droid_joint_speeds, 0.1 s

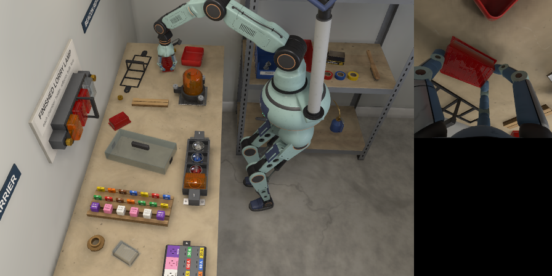R joints 32 54 68 5 52 -127, 513 -342 30, 0 0 -100, -3 100 0, 71, tips 0 -78 145, 20 16 149, -21 16 149. Torso joints 271. Base. Camera 506 1306 1323, -8 -65 -76, -99 12 0

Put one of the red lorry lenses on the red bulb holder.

[-0.27, -0.15, 0.08, -0.04, 0.06, -0.05, 0.61, 0.000, 0.000, 0.000, 0.000, 0.000, 0.000, 0.000, 0.000, 0.000, 0.000, 0.000, 0.000, 0.00]
